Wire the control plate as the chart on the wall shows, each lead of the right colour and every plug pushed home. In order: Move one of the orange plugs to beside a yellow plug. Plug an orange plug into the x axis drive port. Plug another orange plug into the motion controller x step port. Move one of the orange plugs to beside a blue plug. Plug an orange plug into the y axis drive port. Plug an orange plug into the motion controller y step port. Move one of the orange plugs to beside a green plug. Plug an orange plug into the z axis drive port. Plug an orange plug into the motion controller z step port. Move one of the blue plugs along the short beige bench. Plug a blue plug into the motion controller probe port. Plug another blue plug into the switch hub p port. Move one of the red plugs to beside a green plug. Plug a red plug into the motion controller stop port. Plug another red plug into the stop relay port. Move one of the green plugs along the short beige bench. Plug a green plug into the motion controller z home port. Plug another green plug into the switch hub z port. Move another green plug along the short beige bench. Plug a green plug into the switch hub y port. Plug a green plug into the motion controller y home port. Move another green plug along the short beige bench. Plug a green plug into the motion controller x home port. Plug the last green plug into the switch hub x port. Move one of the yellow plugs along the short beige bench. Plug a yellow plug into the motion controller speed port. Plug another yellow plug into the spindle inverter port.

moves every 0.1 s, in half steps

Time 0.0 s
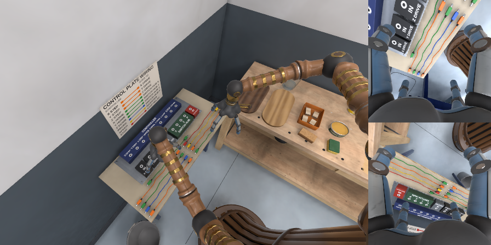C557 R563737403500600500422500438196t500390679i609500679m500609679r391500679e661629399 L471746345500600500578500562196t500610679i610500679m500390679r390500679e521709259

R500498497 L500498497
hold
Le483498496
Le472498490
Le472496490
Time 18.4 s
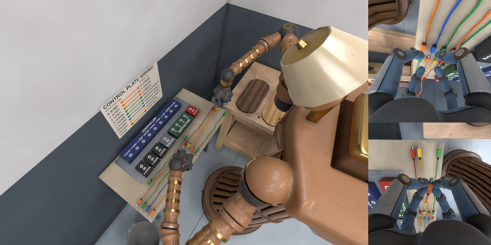C557 R565761454500600501517501401013t500484676i516507675m503516675r488492673e652655499 L502784360518587547412535468043t500531679i531500679m500469679r469500679e489722223

R471414448t501525482i464473469r528528477e452452498
R469418442t501525482e446452498
R466420439t501525482m491465473r529528476e439454496
R465424438t502525482e435458494
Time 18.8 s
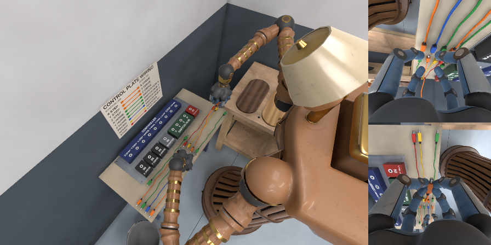C557 R559745443500600501517501401013t500484676i516507675m503516675r488492673e641643498 L502784360518587547412535468043t500531679i531500679m500469679r469500679e489722223

R462428435t502525482e431470496
R459432432t502525482e426502505
R458438427t502525482m490465473e415506502
R457442426t502525481
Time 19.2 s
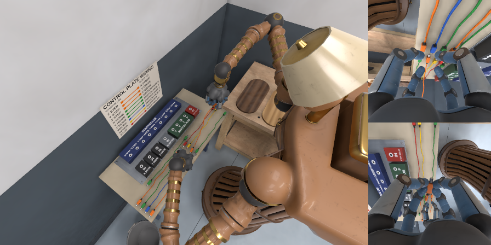C557 R548728427500600501517501401013t500484676i516508675m503516675r488492674e625639497 L502784360518587547412535468043t500531679i531500679m500469679r469500679e489722223

R455446424t502525481e400498489
R455450422499502501500t502525481e397516488
R457454423t502525482m489465473
R459458426t502525482
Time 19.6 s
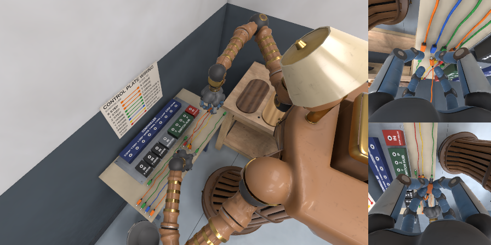C557 R538717410500600501516501401013t500484676i516508675m503516675r488492673e603638493 L502784360518587547412535468043t500531679i531500679m500469679r469500679e489722223

R466464436t502525481e419492471
R472470449t502525481e430522483
R482480468t502525481e451528491
R491488481t502525481m488465472
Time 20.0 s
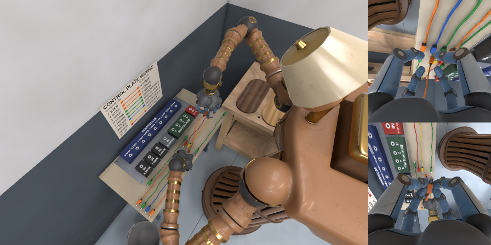C557 R532712400500600500516500401013t500484675i515508675m503516675r488492673e588639489 L502784360518587547412536468043t500531679i531500679m500469679r469500679e489722223

Rt502526481
Rt503526481
Rt503526481
Rt503526481
Rt503526481m487465472
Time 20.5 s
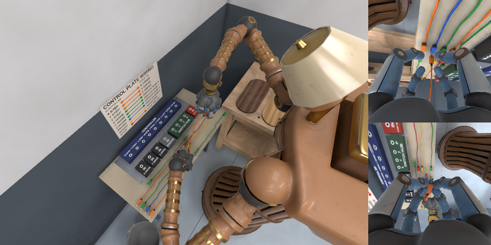C557 R532711400500600500516500401013t500484675i515508675m503516675r488492673e587638488 L502784360518587547412535468043t500531679i531500679m500469679r469500679e490722223

Rt503526481
R501500501t503526481
Rt503526481
Rt503526481
Rt503526481
Rt503526481m486465472
Rt503526481
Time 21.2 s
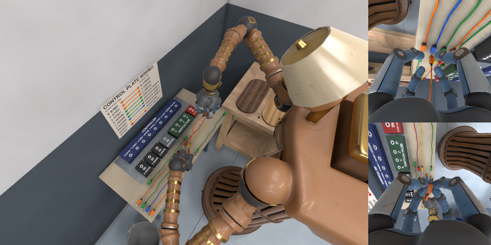C557 R532712400500600500516500401013t500484675i515508675m503516675r488492674e587639488 L502784360518587547412536468043t500531679i531500679m500469679r469500679e490722223

Rt503526481 L504504510
Rt503526481 L507516526
Rt503526481 L510526540499500501500
Rt504526480 L512530549
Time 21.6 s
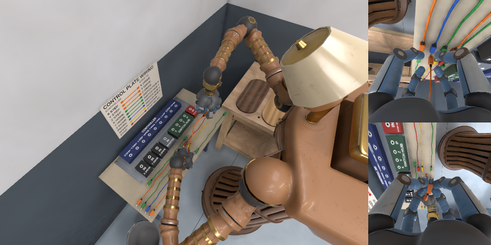C557 R532712400500600500516500401013t500484675i515508675m503516675r488492674e587639488 L503788365518587546412535468043t500531679i531500679m500469679r469500679e487726228

Rt504526480m486464471 L515530549499500501500
Rt504526480 L516528545
Rt504526480m485464471 L514522536
Rt504526480 L512514525
